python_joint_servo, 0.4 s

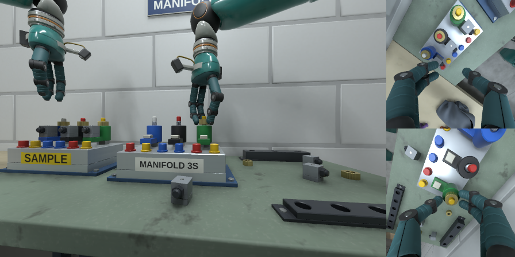R joints 143 42 -92 85 117 -86 40, 502 13 129, 2 0 -100, 85 52 2, 31, tips 0 -24 146, 12 23 146, -12 24 147. L joints 128 98 -73 96 -70 109 -110, 463 397 194, 1 0 -100, -77 -63 0, 45, tips 0 31 145, 12 -31 147, -12 -31 146. Torso joints 369. Base. Head 6 0. Camera 183 9 104, 99 10 0, 10 -99 0
right.servo_j([2.499, 0.725, -1.602, 1.485, 2.050, -1.498, 0.693])
right.gripper.move(0.031)
right.move_thumb(0.000, -0.024, 0.146)
right.move_index(0.012, 0.023, 0.146)
right.move_middle(-0.012, 0.024, 0.147)
left.servo_j([2.231, 1.710, -1.279, 1.682, -1.223, 1.910, -1.915])
left.gripper.move(0.045)
left.move_thumb(0.000, 0.031, 0.145)
left.move_index(0.012, -0.031, 0.147)
left.move_middle(-0.012, -0.031, 0.146)
torso.move(0.369)
base.move(0.000, 0.000, 0.000)
head.move(0.103, 0.002)

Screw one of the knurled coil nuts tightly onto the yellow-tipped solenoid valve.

right.servo_j([2.418, 0.734, -1.481, 1.482, 1.983, -1.566, -0.221])
left.servo_j([2.233, 1.709, -1.277, 1.680, -1.223, 1.913, -1.914])
left.move_thumb(0.000, 0.032, 0.145)
left.move_middle(-0.012, -0.030, 0.146)
head.move(0.103, 0.000)
